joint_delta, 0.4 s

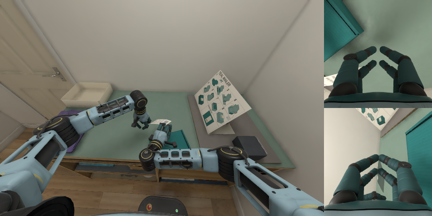R joints 48 3 -99 89 -24 -108 -86, 480 11 172, 92 -31 -25, -29 -10 -95, 0, tips 19 -5 130, 19 8 130, -19 7 131, -19 -7 131. L joints 60 35 -73 89 64 -90 -53, 504 162 131, 2 4 -100, 23 97 4, 6, tips 19 11 131, 19 -11 131, -19 -11 131, -19 11 131. Torso joints 844. Base. Camera 134 9 694, 68 6 -73, 9 -100 0

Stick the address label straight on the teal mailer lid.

R500500500499500500500500t500501499i500497499m500496498r500504498 L500500500500500500500501t500500500i500500500m500500500r500500500 B495516476
